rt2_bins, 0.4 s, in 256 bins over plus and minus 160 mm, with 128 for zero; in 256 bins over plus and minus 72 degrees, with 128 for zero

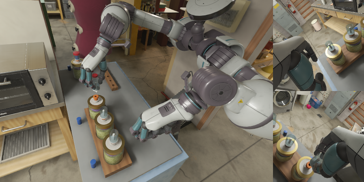R 778 225 254, -1 -1 -100, 85 53 -1, 23, tips 22 36 153, 34 80 155, 9 80 154. L 618 539 252, 0 0 -100, -100 -3 0, 23, tips 24 -28 133, 25 -88 135, 9 -54 92. Camera 783 772 673, -27 -71 -64, -96 27 11

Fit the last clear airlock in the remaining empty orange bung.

0 129 132 125 128 128 129 237 127 121 131 128 131 129 128 131 130 128 128 128 128 128 128 204 128 128 128 128 128 128 128 128 128
